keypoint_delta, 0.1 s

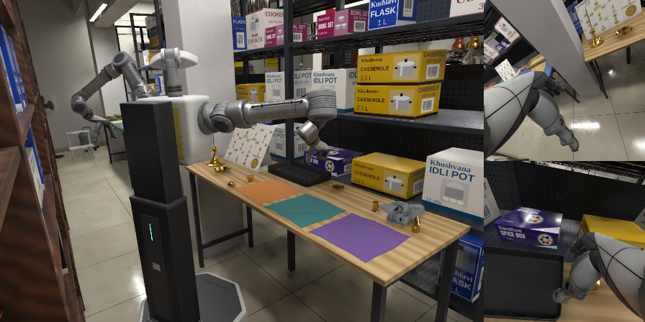R 358 461 1526, -13 91 40, 95 0 31, 52, tips 11 4 134, 16 98 136, 7 47 80, -11 44 71. L -811 327 1746, 0 100 0, -55 0 -84, 104, tips 9 10 133, 25 -112 135, 7 -113 135, -11 -113 131. Base. Camera 597, -2 28 96, 100 6 0

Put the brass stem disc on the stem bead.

R528519473501499504511500499t500500500i500500500m500500500r500500500 L500500500 B500500500
